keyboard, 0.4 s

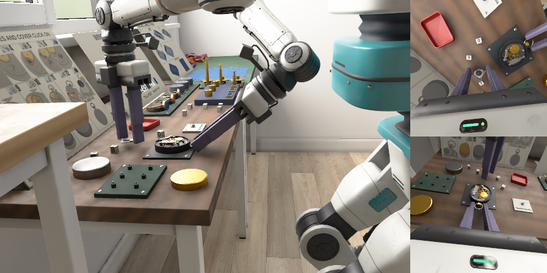R -26 253 749, -78 62 13, 16 0 99, 24. L -183 245 799, 0 100 0, 77 0 -64, 45. Base. Camera 272, -2 31 95, 100 6 0

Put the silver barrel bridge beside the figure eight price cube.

R> x10 L> f13 x6
